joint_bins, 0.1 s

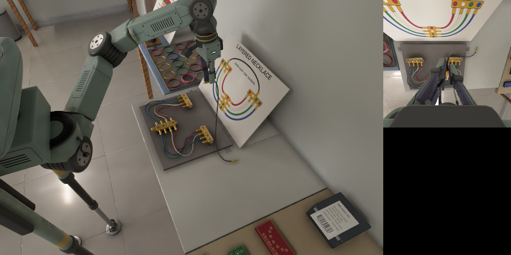R joints -61 109 66 86 71 107 145, 732 110 1070, 11 -7 -99, 3 -100 8, 7. Torso joints 608. Base. Camera 441 -496 1593, 21 61 -77, 94 -35 -2

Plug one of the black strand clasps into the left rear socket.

125 124 134 126 135 127 137 0 128 128 128 128
